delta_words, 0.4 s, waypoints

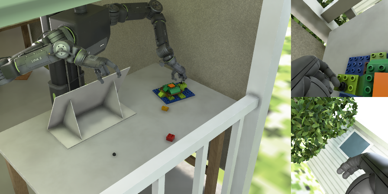R -137 662 1154, 48 87 -14, 83 -50 -24, 69, tips 13 -1 104, 20 80 105, 5 80 105, -8 34 55, -18 33 50. L 192 1020 1735, 0 100 0, -96 0 28, 11, tips 14 -23 90, 14 -56 92, 5 -37 62, -8 -34 55, -18 -33 48. Base. Camera 1077, 0 55 84, 100 0 0

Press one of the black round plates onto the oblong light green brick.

R left 1 open 1t500500500m500500500r500500500l500500500 L down 9 tipaway 0 open 1t500500500i500500500m500500500r500500500l500500501 B500500500
